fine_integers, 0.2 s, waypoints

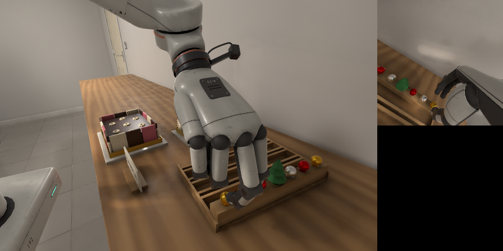R 575 -182 897, 0 0 -100, 8 -100 0, 36, tips 21 38 176, 34 95 178, 9 95 178, -14 57 94, -30 55 84. Camera 438 -406 1121, 27 87 -41, 94 -33 -6
57470,-18241,89653,-31381,-1233,-21,3554,2119,3801,17626,3382,9472,17832,911,9498,17776,-1422,5703,9405,-3027,5546,8430

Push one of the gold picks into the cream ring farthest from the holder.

57341,-18186,88592,-31406,-1256,-20,3250,2119,4001,17626,3382,9072,17832,911,9198,17776,-1430,5702,9330,-3043,5555,8428
